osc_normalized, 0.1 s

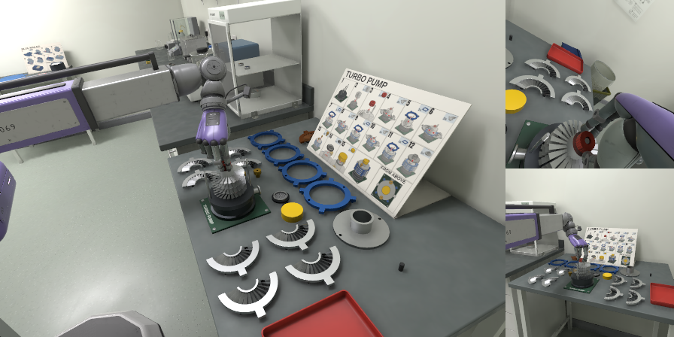R 640 -192 150, 0 -1 -100, -58 -81 1, 20, tips 5 30 120, 24 65 123, 6 65 122, -7 29 65, -17 31 57. Base. Camera 401 -760 516, 41 73 -54, 83 -54 -11

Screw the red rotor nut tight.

[0.000, 0.000, 0.000, 0.005, -0.002, -0.077, 0.47, 0.004, -0.019, -0.001, 0.001, 0.027, 0.001, 0.000, 0.021, -0.002, -0.003, 0.000, 0.008, 0.000, 0.000, 0.000, 0.000, 0.000, 0.000]
